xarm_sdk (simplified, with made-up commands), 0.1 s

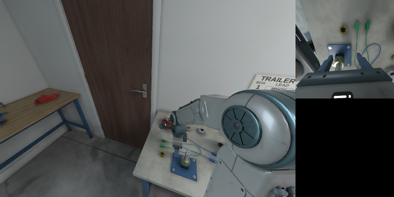R 392 21 110, -2 -8 -100, 98 -20 -1, 76. Base. Camera 14 157 668, 85 7 -53, 8 -100 0
arm.set_servo_cartesian([392.4, 21.0, 110.2, -179.6, 4.6, 78.4])
arm.set_gripper_position(590)
base.move(0.0, 0.0, 0.0)

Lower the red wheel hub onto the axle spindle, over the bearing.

arm.set_servo_cartesian([428.9, 56.0, 114.0, -179.6, 8.8, 80.4])
